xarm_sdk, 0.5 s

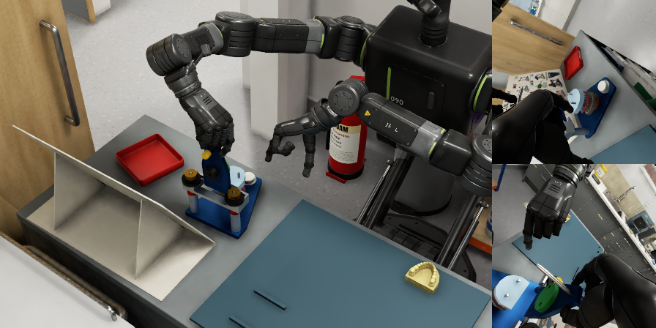R 593 -228 232, 15 1 -99, -8 100 0, 20, tips 15 22 124, 14 70 125, 6 45 63, -10 43 56, -22 42 51. L 477 -116 156, 42 4 -91, -8 100 0, 55, tips 15 1 124, 15 -94 126, 6 -44 74, -10 -40 66, -22 -39 60. Base. Camera 1465 540 1293, -57 -45 -69, -60 80 -2
right.set_servo_cartesian([592.9, -228.5, 232.0, 179.9, 8.4, -175.2])
right.set_gripper_position(178)
right.move_thumb(15.4, 22.4, 124.1)
right.move_index(14.4, 69.8, 124.8)
right.move_middle(6.0, 45.2, 62.9)
right.move_ring(-10.0, 42.8, 56.0)
right.move_little(-21.8, 41.9, 50.8)
left.set_servo_cartesian([477.1, -116.4, 156.0, 179.8, 24.8, -175.4])
left.set_gripper_position(491)
left.move_thumb(15.2, 1.4, 124.3)
left.move_index(15.4, -94.4, 125.6)
left.move_middle(6.1, -43.7, 74.1)
left.move_ring(-9.9, -40.0, 66.2)
left.move_little(-21.6, -39.1, 59.6)
base.move(0.0, 0.0, 0.0)

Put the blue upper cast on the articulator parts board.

right.set_servo_cartesian([613.6, -228.2, 227.5, 180.3, 9.5, -175.2])
right.set_gripper_position(47)
right.move_thumb(16.3, 45.4, 117.9)
right.move_index(18.3, 48.6, 118.5)
right.move_middle(6.0, 45.2, 63.0)
right.move_ring(-9.9, 42.4, 55.9)
right.move_little(-21.4, 41.7, 51.0)
left.set_servo_cartesian([500.6, -221.3, 147.4, 179.8, 24.9, -175.8])
left.set_gripper_position(490)
left.move_thumb(15.2, 1.2, 124.0)
left.move_index(15.4, -95.1, 125.5)
left.move_middle(6.1, -43.7, 74.2)
left.move_little(-21.2, -39.3, 60.1)
base.move(0.0, 0.1, 0.0)
